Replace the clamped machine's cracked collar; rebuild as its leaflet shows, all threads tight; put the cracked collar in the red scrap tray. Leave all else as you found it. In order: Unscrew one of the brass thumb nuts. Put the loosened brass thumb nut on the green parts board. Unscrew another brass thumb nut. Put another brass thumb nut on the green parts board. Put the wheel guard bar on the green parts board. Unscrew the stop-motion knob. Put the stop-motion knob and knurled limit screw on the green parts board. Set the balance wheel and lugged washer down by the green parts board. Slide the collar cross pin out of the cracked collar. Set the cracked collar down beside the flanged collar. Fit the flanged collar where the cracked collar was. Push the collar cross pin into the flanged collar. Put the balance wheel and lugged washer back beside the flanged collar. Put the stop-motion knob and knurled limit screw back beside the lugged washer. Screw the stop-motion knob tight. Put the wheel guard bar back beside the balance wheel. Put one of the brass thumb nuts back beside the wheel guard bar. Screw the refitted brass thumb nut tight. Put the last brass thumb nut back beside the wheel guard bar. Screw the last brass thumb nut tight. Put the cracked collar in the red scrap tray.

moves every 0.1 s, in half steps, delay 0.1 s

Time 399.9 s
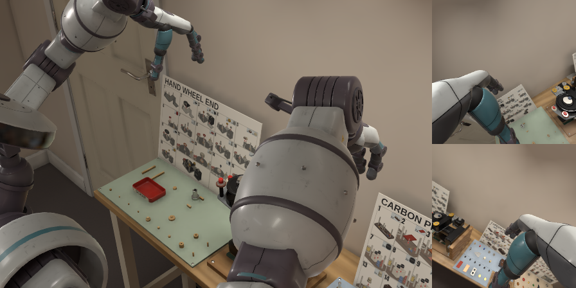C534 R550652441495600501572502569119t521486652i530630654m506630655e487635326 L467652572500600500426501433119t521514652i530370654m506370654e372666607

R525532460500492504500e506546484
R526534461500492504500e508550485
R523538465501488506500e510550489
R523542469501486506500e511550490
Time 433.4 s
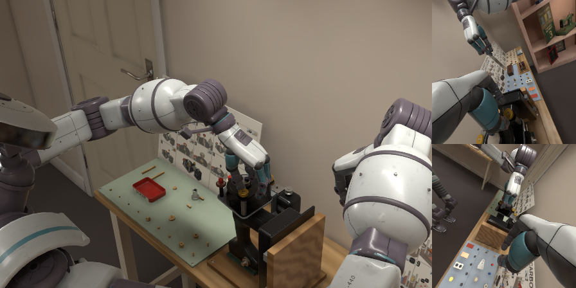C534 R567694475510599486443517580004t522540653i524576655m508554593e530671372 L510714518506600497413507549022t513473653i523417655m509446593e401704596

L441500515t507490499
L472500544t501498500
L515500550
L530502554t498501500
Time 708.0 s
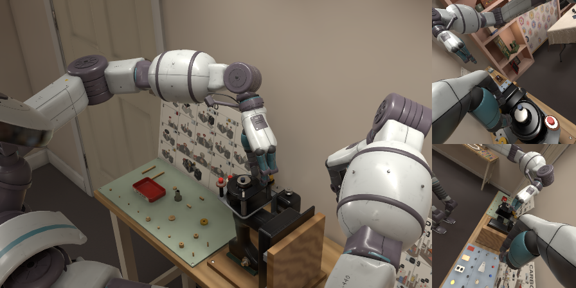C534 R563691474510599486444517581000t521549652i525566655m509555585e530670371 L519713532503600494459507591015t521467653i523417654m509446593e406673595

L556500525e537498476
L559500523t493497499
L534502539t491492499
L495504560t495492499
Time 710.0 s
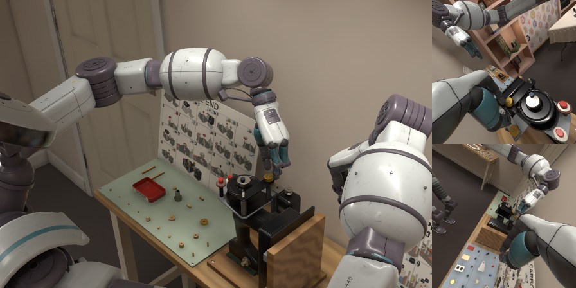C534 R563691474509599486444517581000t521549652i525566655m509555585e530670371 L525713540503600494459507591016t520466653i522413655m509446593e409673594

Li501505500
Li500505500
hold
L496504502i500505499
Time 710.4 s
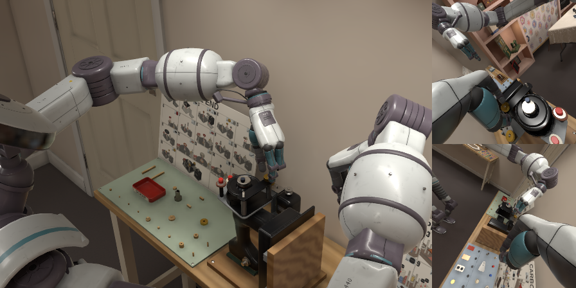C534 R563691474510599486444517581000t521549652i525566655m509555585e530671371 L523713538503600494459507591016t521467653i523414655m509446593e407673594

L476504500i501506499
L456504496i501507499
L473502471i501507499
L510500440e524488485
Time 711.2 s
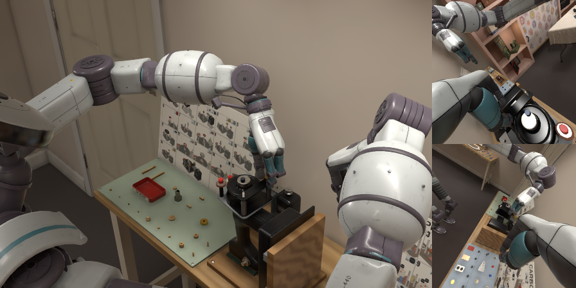C534 R563691474510599486444517581000t521549652i525566655m509555585e530670371 L523713531502600494459506591015t528468653i523419655m509446593e410672593

L535508541t489495499e519504489
L496510562t493493499e476504515
L464500541t499498499e458502528
L448494493t501500500e461500525
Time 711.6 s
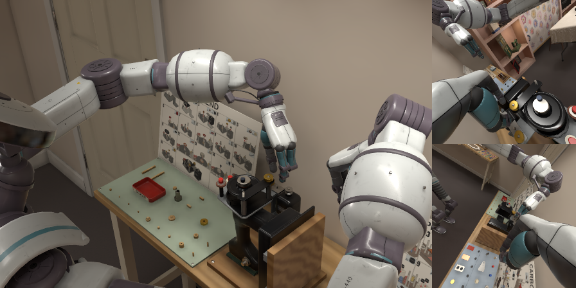C534 R564692474509599486444517581000t521549652i525566655m509555585e530671371 L530714540502600494459506591015t520467653i523417655m509446593e413673591

L440500475e455496526
L441500481
L472504464i501505499
L513506439i500503500
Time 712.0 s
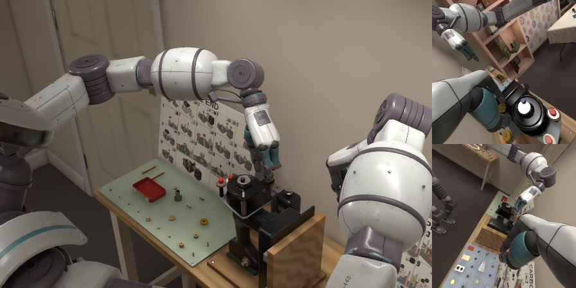C534 R563691474510599486444517581000t521549652i525566655m509555585e530670370 L519713537503600494459507591016t521467653i522415655m509446593e403672596

L542502458i500501500
L550500503e540498477
L556500525i500499500e537494476
L559502523
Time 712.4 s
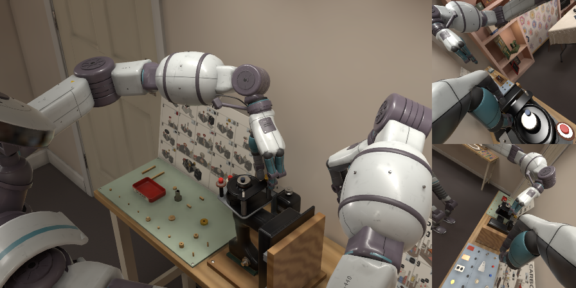C534 R563691474510599486444517581000t521549652i525566655m509555585e530670371 L524713531502600494459506591018t528470654i523417655m509446593e410673593

L536502539t491492498
L496504562t495492498
L462500542t500498500e456502529
L447498496t502501501e459496526
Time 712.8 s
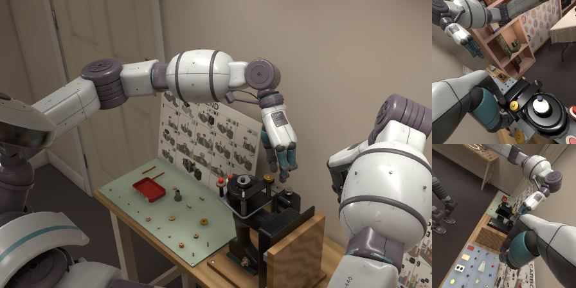C534 R564692474509599486444517581000t521549652i525566655m509555585e530670371 L530714539502600494459507591015t519467653i523416655m509446593e413674591

L440496475e455492526
L442500479i501504499
L471504463i501507499
L513504439
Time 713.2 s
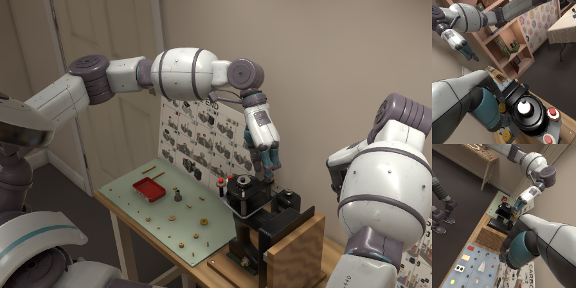C534 R563691474510599486444517581000t521549652i525566655m509555585e530670371 L519713537503600494459507591017t521468653i523414655m509446593e403673597

L540500459i500501501e545494474
L550502503e542498476
L557500527i500499500e539500475
L560500525t492499499
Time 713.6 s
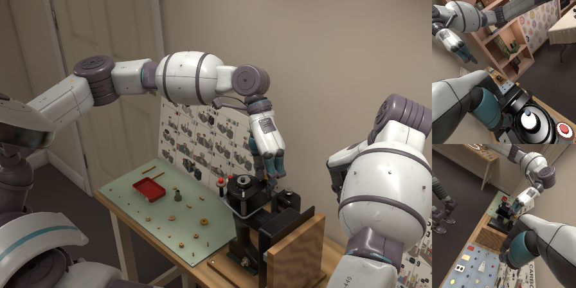C534 R563691474510599486444517581000t521549652i525566655m509555585e530671371 L523714531502600494459506591017t529468654i523417655m509446593e410673593

L536502545t489496499
L501508564t487490498
L468504541t496496499e460504528
L449498495t499499500e459494526
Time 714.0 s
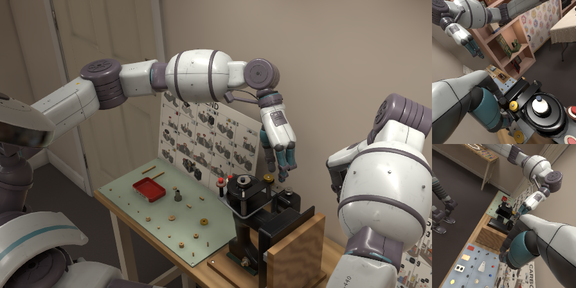C534 R564692474509599486444517581000t521549652i525566655m509555585e530670371 L530714540502600494459507591016t522468653i523417655m509446593e413674591

L439494473e455490526
L436496477
L469504462i501506499
L514504440
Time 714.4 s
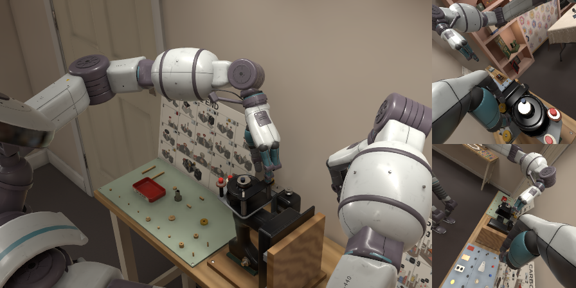C534 R563691474510599486444517581000t521549652i525566655m509555585e530670371 L519713537503600494459507591016t521467653i523415655m509446593e404673597

L543502460i500501500e547498474
L551502505e542498476
L556500525e539500475
L560500525e544502471
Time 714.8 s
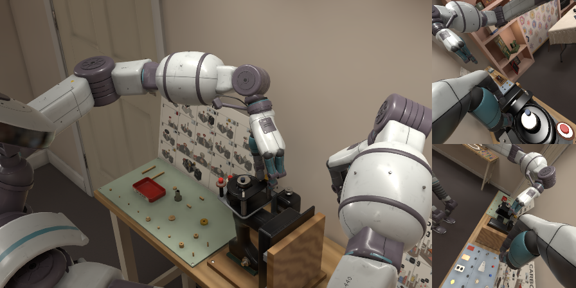C534 R563691474510599486444517581000t521549652i525566655m509555585e530671371 L524714531502600494459506591016t530468653i523417655m509446593e410673593

L537504547t488500500e521504488
L504516571t484499500e482510513
L470512545t492500500e460508528
L450496497t497500500e459500526
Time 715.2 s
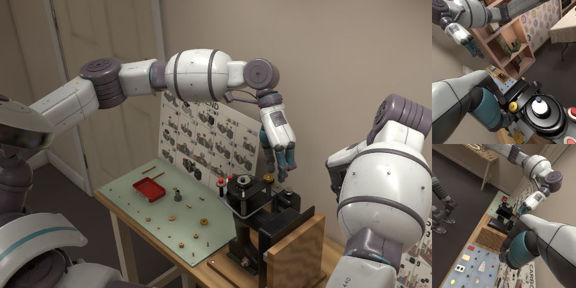C534 R564692474509599486444517581000t521549652i525566655m509555585e530671371 L529714539502600494459506591015t523467653i523417655m509446593e413674591

L436496472t501500500e455498526
L435496475i500502500
L466504461i501507499
L511506439
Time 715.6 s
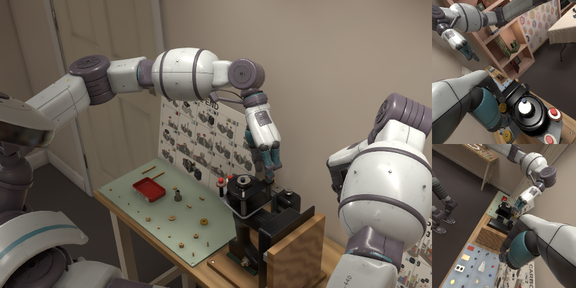C534 R563691474510599486444517581000t521549652i525566655m509555585e530670371 L519713537503600494459507591017t521467653i523415655m509446593e404673596

L543502460i500501500e545494474
L553502504i500499500e542496476
L557500527e537498476
L559498523t491499499
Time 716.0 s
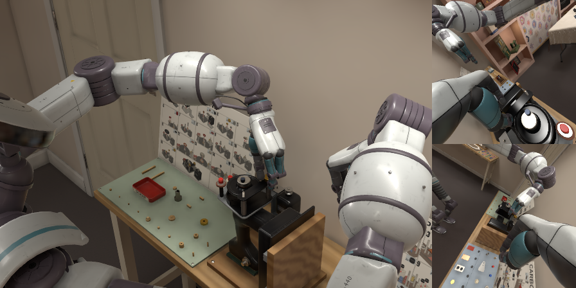C534 R563691474509599486444517581000t521549652i525566655m509555585e530671371 L524714531502600494459506591017t529469654i523417655m509446593e410673593

L544500528
L522506538501500497500t480492499
L498510525500488500500t493494499
L485500509500472500500t500498500
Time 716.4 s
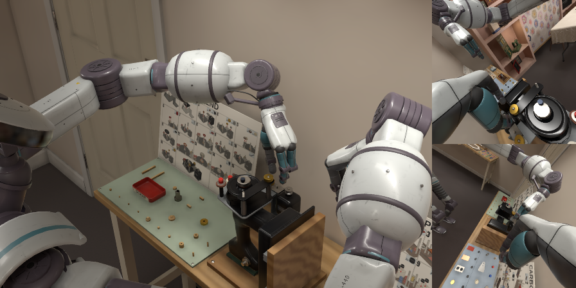C534 R563691474510599486444517581000t521549652i525566655m509555585e530670371 L531714536502600494458507591017t521469653i523417655m509446593e414673590

L479494499500462500500t502500500e451476527
L480496496501460497500e455470526
L487500495501462497500e457468522
L491506495500462500500e462468518
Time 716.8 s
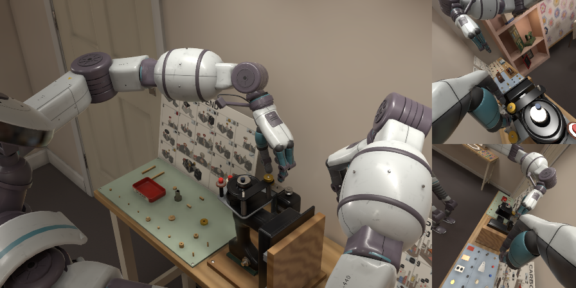C534 R563690474510599486444517581000t521549652i525566655m509555585e530670371 L528713537504600495439506579015t521467653i523417655m509446593e406669595

Re500496500 L492500497500460500500e464456512
L487500495500460500500
L484496494499462498500
L484504494500464500500
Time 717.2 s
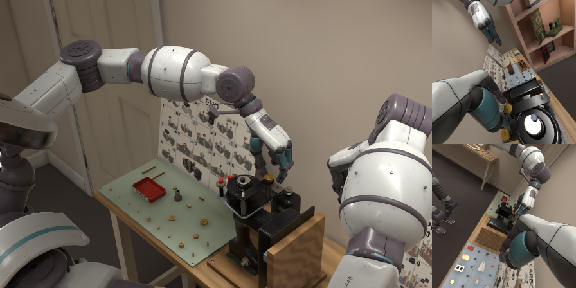C534 R564691474510599486444517581000t521549652i525566655m509555585e530670371 L526714536505600496419506559015t521467653i523417655m509446593e399661597

L492502497500476500500e482460500
hold
L503502501500498500500
L501500502i500501500
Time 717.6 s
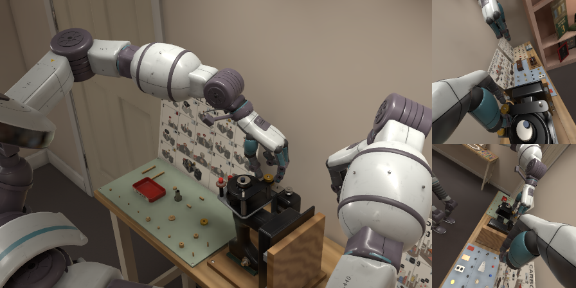C534 R563691474510599486444517581000t521549652i525566655m509555585e530670371 L524714536506600497410507544015t521467653i523417655m509446593e396654598

Lt500496500i500504500
hold
Li500504500
Lt500497500i500502500
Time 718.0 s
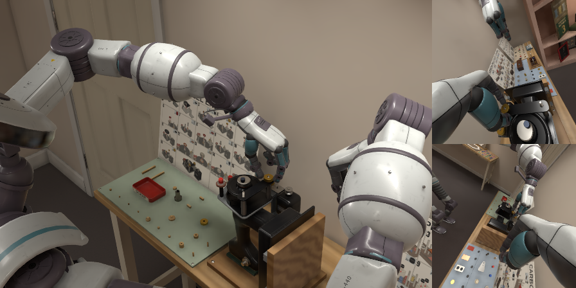C534 R563691474510599486444517581000t521549652i525566655m509555585e530670371 L524714536506600497410506543011t521464653i523419655m509446593e396654598

Lt500497500i500499500
Li500504499
Lt501487497i502515496m500500497
Lt502477492i504525491m500501496
Lt503473490i505528489m500501496
Lt503473490i505528490m500500496
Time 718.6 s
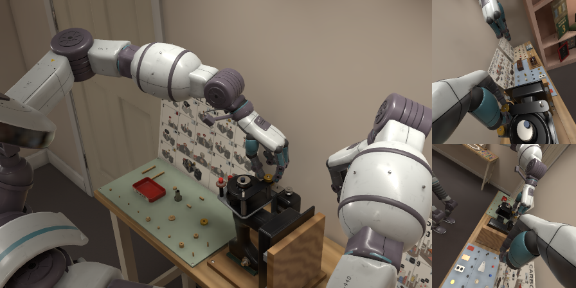C534 R563691474510599486444517581000t521549652i525566655m509555585e530670371 L524715536506600497410506543007t521461653i523422654m509446590e396654598

Lm500500496
Lm500500496
Lm500500496
hold
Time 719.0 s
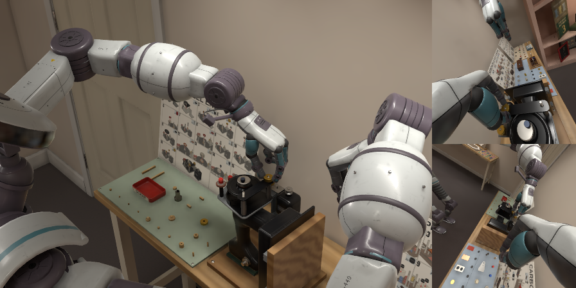C534 R563691474510599486444517581000t521549652i525566655m509555585e530670371 L524715536506600497410506543006t522461653i524422655m509446586e396654598

Lm500500496
L499500498500510500500
L501500497499522498500
L502500499499528498500m500499498
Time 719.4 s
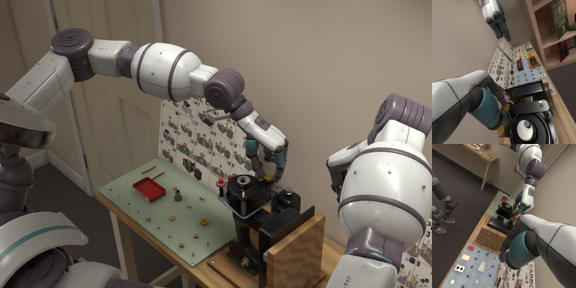C534 R563691474510599486444517581000t521549652i525566655m509555585e530670371 L524714536506600497411506545006t522461653i524422655m509446581e396655598

L500500500500528500500
L501500497500528500500
L501500497500530500500
L499500498500530500500e520528495
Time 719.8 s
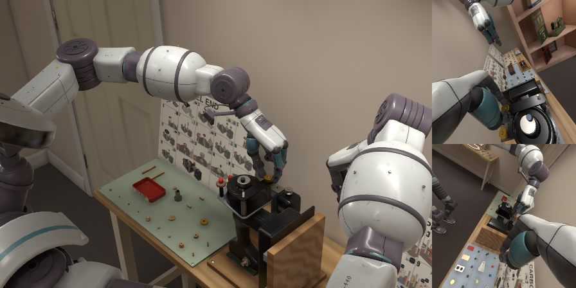C534 R563691474510599486444517581000t521549652i525566655m509555585e530670371 L524715536506600496422507562006t522461653i524423655m509445579e398663598

L502500499500528500500
L502498499499528503500
L502498499499528503500
L502500499500528500500e521514488
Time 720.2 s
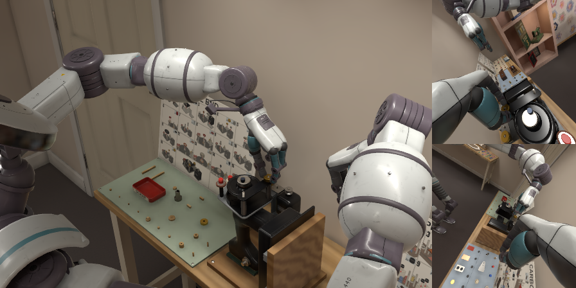C534 R563691474510599486444517581000t521549652i525566655m509555585e530671371 L524715536505600495436507576006t524460653i524423655m509445579e402668597

L500500500500528500500
L499498498500528500500
L499502498501528502500
L502500499501528502500
